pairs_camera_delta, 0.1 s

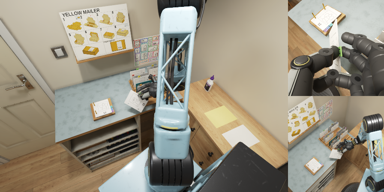R -23 -6 945, -78 26 57, 40 -49 77, 0, tips 0 -4 173, 30 19 178, 0 15 176, -30 -25 119. Camera 906, 0 -65 -76

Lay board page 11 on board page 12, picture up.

position x=-46 y=+6 z=+3 rotation rx=-6.8 ry=+0.1 rz=+7.4 thumb thumb_x=+0 thumb_y=+22 thumb_z=-14 index index_x=+0 index_y=+0 index_z=+0 middle middle_x=+0 middle_y=-24 middle_z=-11 ring ring_x=+0 ring_y=+0 ring_z=+0
